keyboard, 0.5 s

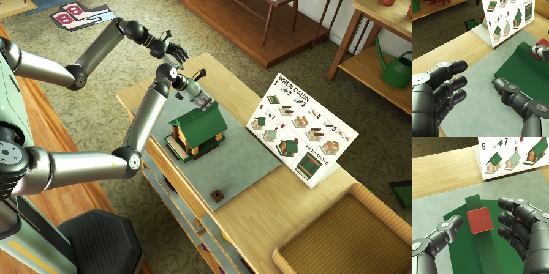R 18 935 916, 61 76 22, 41 -7 -91, 47, tips 0 -33 145, 23 31 147, 0 32 146, -23 31 147. L -89 893 1092, 80 59 -12, -14 -1 -99, 36, tips 0 28 145, 23 -26 147, 0 -26 146, -23 -26 146. Base. Camera 1181, 2 79 61, 100 -2 0

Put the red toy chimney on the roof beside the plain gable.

R> a61 r42 s21 L> x1
